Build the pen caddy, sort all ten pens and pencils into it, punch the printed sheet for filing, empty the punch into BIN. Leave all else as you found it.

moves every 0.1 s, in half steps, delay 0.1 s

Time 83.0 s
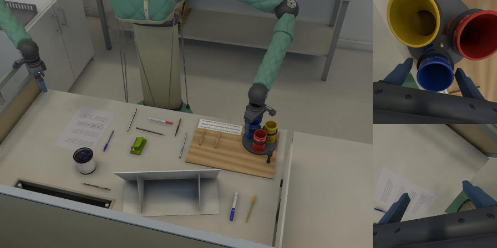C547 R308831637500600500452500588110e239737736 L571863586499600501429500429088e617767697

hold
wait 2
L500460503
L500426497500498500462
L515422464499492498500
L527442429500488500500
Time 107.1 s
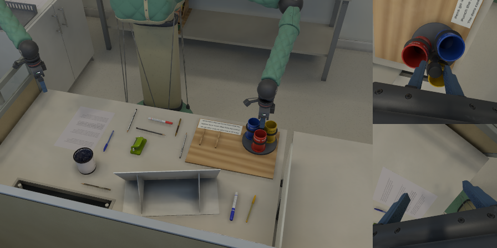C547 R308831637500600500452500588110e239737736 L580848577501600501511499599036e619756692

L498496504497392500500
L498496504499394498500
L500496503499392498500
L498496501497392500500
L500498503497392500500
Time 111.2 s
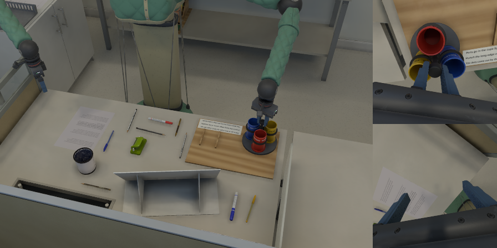C547 R308831637500600500452500588110e239737736 L580848577501600500428500570024e619758693

L500496503500608500500
L500496503500606500500
L498498504502610499500
L498498501502610499500
L498498501503608500500
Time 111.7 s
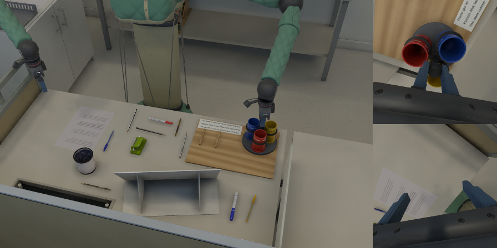C547 R308831637500600500452500588110e239737736 L580848577501600500511500599024e619755692

L500498503503608500500
L500496503502608499500
L500496503503608497500
L500496503503604497512
L500496503502570499500
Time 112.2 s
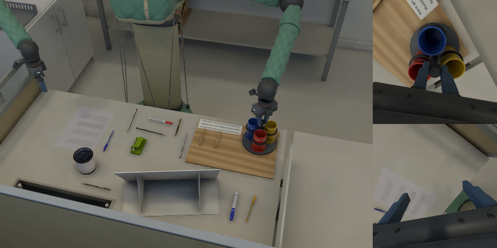C547 R308831637500600500452500588110e239737736 L580848577501600500595499532024e619753691

L500496503502528499500
L500496503500506497500
hold
hold
L500496503500454500500
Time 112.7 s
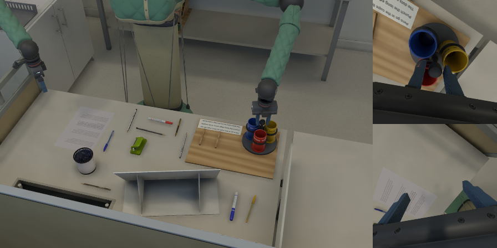C547 R308831637500600500452500588110e239737736 L580849577501600500600499500036e619753691

L500496503500408500500
L498498504499394498500
L497498503497394500500
L498496501497390500500
L500496503499390498500
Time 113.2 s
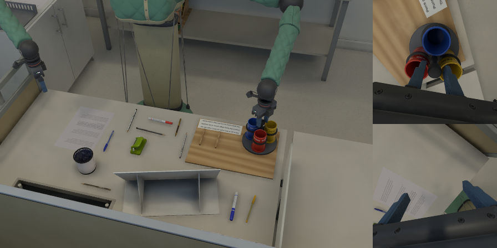C547 R308831637500600500452500588110e239737736 L580849577501600500574499567036e619754691

L500496503499392498500
L498496501497390500500
L497496503497390500500
L498496504500392500500
L500496503500392500500
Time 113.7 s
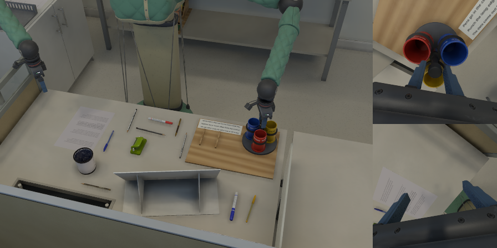C547 R308831637500600500452500588110e239737736 L580849577501600500480500598036e619757692

L500496503499392498500
L500496503497392500500
L500498503497394500500
L498496501499394498500
L498496501499392498500
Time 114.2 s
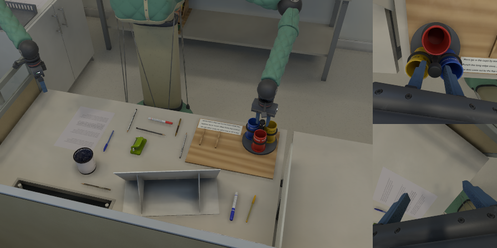C547 R308831637500600500452500588110e239737736 L580849577501600500406501533036e618759693

L500496503497394500500e492520494
L498496504497392500500
L498496504497392500500
L500496503498392501500
L500496503498392501500
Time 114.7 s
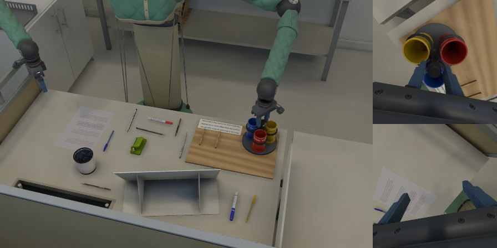C547 R308831637500600500452500588110e239737736 L580849577502600500422501437036e618762694

L500498503499392498500
L500496503499390498500
L498496501497392500500
L498498504497392500500
L498496504499392498500
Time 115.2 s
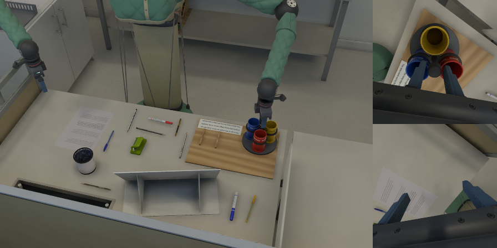C547 R308831637500600500452500588110e239737736 L580849577501600500514500401036e616769696

L500496503500390500464
L500498503500426500500
hold
L498496501499496498500
hold
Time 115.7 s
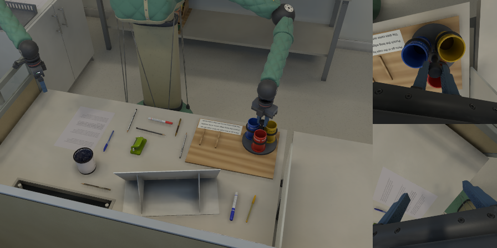C547 R308831637500600500452500588110e239737736 L580849577501600501578500437025e614776698

hold
L500496503500548500500
L500496503500596500500
L500496503500610500500
L500496503502608499500
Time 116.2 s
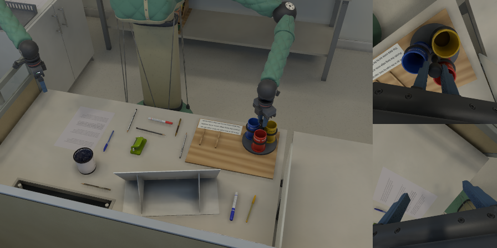C547 R308831637500600500452500588110e239737736 L580849577501600500542500409024e615772697

L500496503502608499500
L500496503503608500500
L500496503503606500500
L498496504503608500500
L498496504503610500500
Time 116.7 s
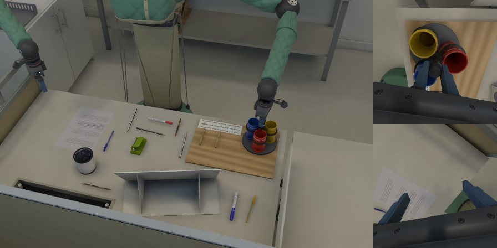C547 R308831637500600500452500588110e239737736 L580849577501600499444500417024e617765695

L500496503503606497500
L500496503503606497500
L500496503503608497500
L500496503502608499500
L500496503502608499500
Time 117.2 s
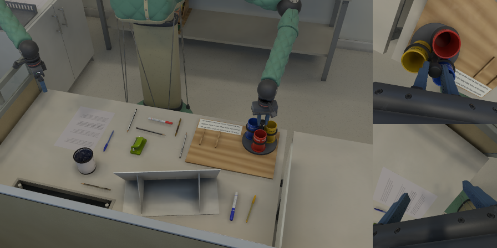C547 R308831637500600500452500588110e239737736 L580849577501600500400501505024e618761693

L500496503502606499500
L500496503502608499500
L500496503502608499500
L500496503502610499500
L498496501502610499500
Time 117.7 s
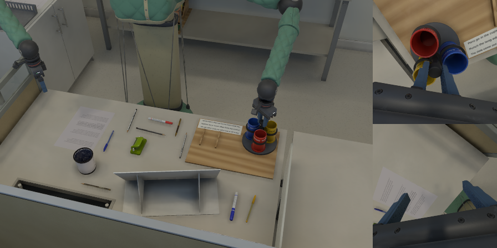C547 R308831637500600500452500588110e239737736 L580849577501600500443500582024e619757692

L500496503500612500500
L500496503501614502500
L500496503501612502500
L500496503500612500500
L501496502500610500500
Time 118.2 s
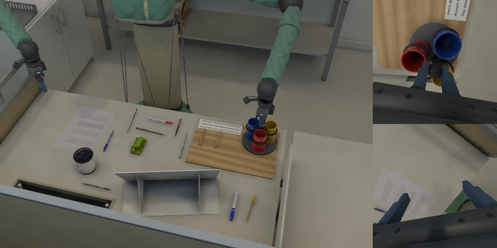C547 R308831637500600500452500588110e239737736 L580849577501600500550499587025e619755691

L497496503502610499500
L497496503502612499500
L500496503501608502511
L500496503501576502500
L498496501500532500500
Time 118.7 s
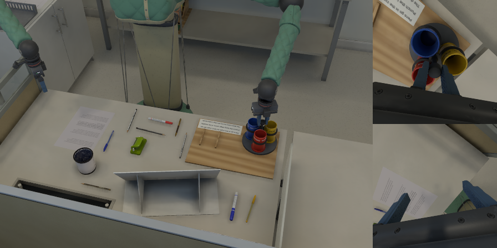C547 R308831637500600500452500588110e239737736 L580849577501600500599499514025e619753691

hold
hold
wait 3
L500496503500498500500
L500496503499468498500
L500496503499428498500
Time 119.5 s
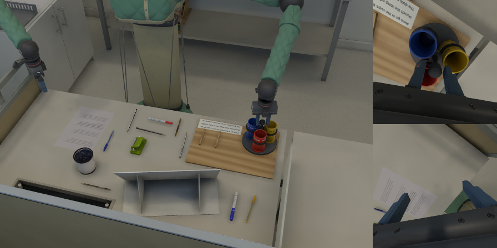C547 R308831637500600500452500588110e239737736 L580849577501600500600499501036e619753691

L498496504500410500500
L498496504500406500500
L498496501499404498500
L498496501497404500500
L500498503497404500500
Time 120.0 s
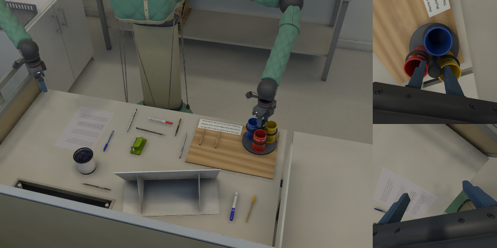C547 R308831637500600500452500588110e239737736 L580848577501600501569498572036e619755691

L500498503499404498500
L497496503499404498500
L497496503497406500464
L500496503500436500500
L500496503500476500500
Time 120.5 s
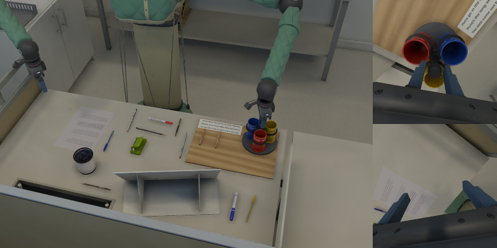C547 R308831637500600500452500588110e239737736 L580849577502600500495500600036e619756692

L500496503500496500500
hold
hold
L500496503500540500500
L500496503500580500500
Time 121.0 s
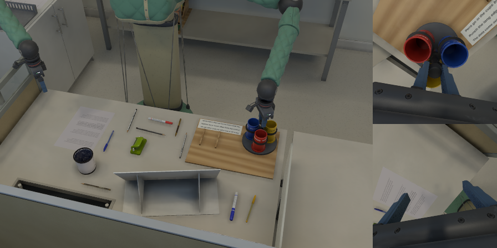C547 R308831637500600500452500588110e239737736 L580849577501600500476500597024e619757692

L500496503502596499500
L497496503502598499500
L497496503501598502500
L500496503501598502500
L500496503501598502500
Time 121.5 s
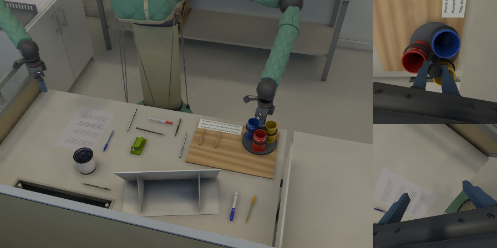C547 R308831637500600500452500588110e239737736 L580849577502600500547499588025e619755691

L498496501502598499500
L498496504502600499500
L498496501501592502500
L498496501500558500500
L498496501500522500500
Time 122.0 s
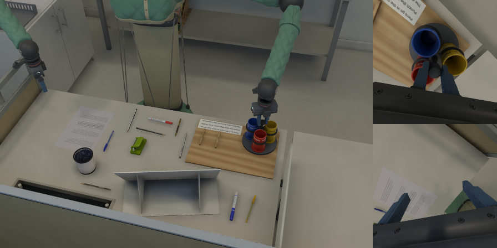C547 R308831637500600500452500588110e239737736 L580849577501600501599499510025e619753691

hold
hold
L500496503500502500512
hold
hold
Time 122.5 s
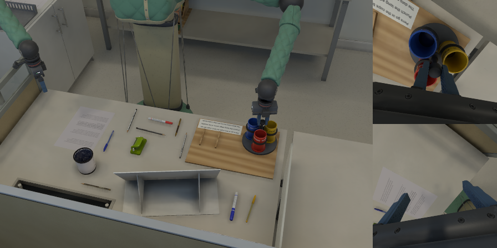C547 R308831637500600500452500588110e239737736 L580849577501600501600499501024e619753691

hold
hold
hold
L495460504498498501500
L482428507500494503497
L440436521503482510500
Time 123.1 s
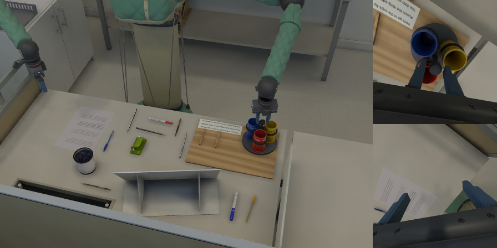C547 R308831637500600500452500588110e239737736 L580846577501600500600499501036e620751691

L394474536508468516500
L375498541511464519500
L374512542512464521500
L374520542512462521500
L374524542514462520500
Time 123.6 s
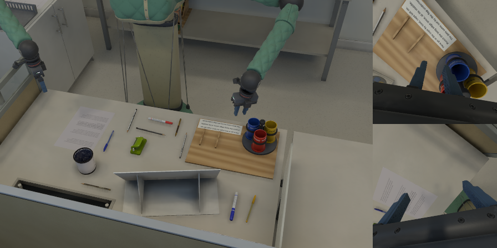C547 R307831637500600500452500588110e239737736 L550840587484598506594513532033e619753691

L372528543515464518500
L374530542517466517500
L377530542518466519500
L374532542521464519500e463580484
L378532541521466516500
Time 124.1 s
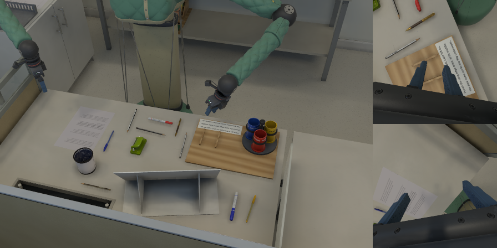C547 R307831637500600500452500588110e239737736 L516849598464592513574520564033e613771688

L375536541521466516500
L378538541524466516500
L383538540526468515500
L383540540526470515500
L390542537524472514500
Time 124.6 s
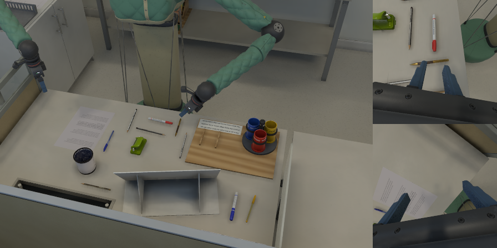C547 R307831637500600500452500588110e239737736 L482860609446582519547511587033e602793687

L415540529522478511500
L441534520518484509500
L471520511
L494506505501496502500
hold
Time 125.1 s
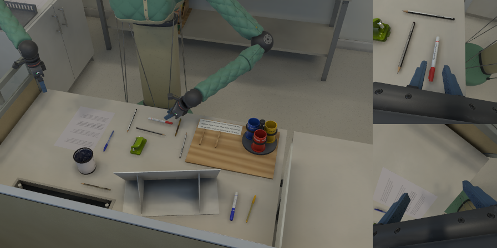C547 R307831637500600500452500588110e239737736 L464869614437575522533500594033e590808688

hold
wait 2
L503498500
L504500499
hold
hold
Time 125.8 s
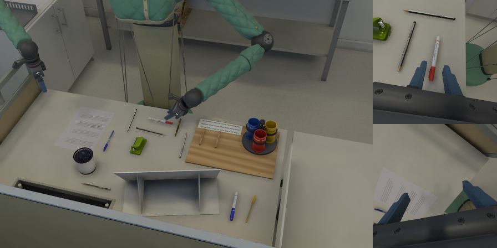C547 R307831637500600500452500588110e239737736 L465869614437575521532500595033e590808688

hold
L505522503501498502500
L507546505
L504550505501498502500
L504538502
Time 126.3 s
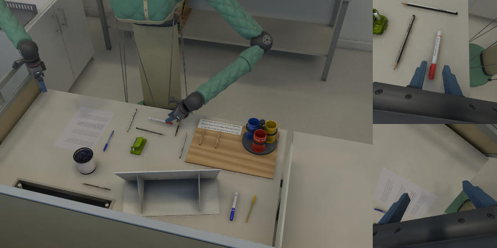C547 R307831637500600500452500588110e239737736 L465875614436574521531500595033e590810689

L503528503
L501516502499498498467
L501506502
L501500502500500500500
hold
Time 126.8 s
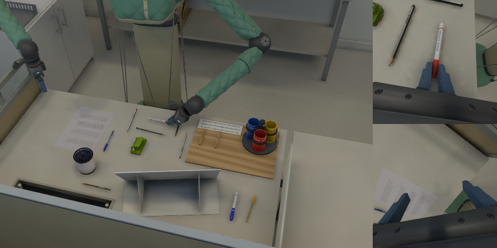C547 R307831637500600500452500588110e239737736 L465881614436574520530500595014e588812690

hold
hold
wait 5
L510476500499500496500
L523450494498500491500
L555440478497500481500
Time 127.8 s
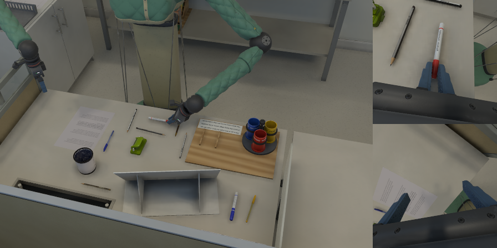C547 R307831637500600500452500588110e239737736 L466879614437575520530499595013e589811690

L585436468497498468500
L601438463496496464500
L609440456497496461500
L609444459497498461500
L612442456494498461500
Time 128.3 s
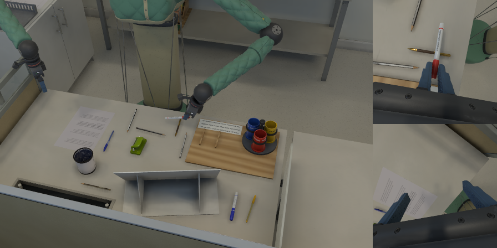C547 R307831637500600500452500588110e239737736 L491862604463592516526494596013e600794684

L612444456494496461500
L610444458494496461500
L612444456494496461500
L610446458493496464500
L614444455492496462500
